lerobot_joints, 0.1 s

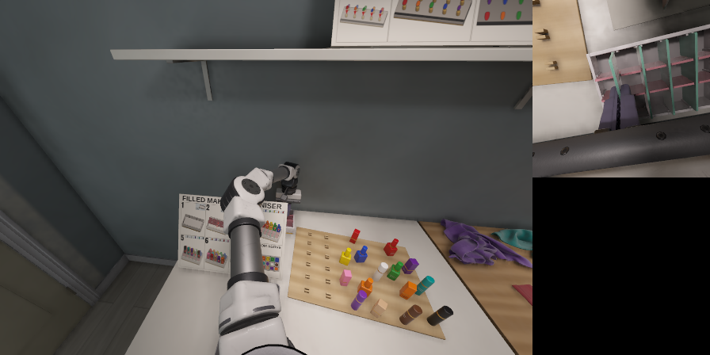R joints -21 98 121 56 61 78 155, 869 -28 84, -16 1 -99, 2 100 0, 2. Torso joints 682. Base. Camera 258 9 711, 82 8 -57, 10 -99 0
{"j1.pos": -21.3, "j2.pos": 97.8, "j3.pos": 120.9, "j4.pos": 55.7, "j5.pos": 61.0, "j6.pos": 78.1, "j7.pos": 154.7, "grip.pos": 2, "t1.pos": 682.4, "forward.pos": 0.0, "left.pos": 0.0, "turn_left.pos": 0.0}

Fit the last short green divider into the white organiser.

{"j1.pos": -21.6, "j2.pos": 97.6, "j3.pos": 120.7, "j4.pos": 55.4, "j5.pos": 61.0, "j6.pos": 78.1, "j7.pos": 155.7, "grip.pos": 0, "t1.pos": 682.4, "forward.pos": 0.0, "left.pos": -0.2, "turn_left.pos": 0.0}
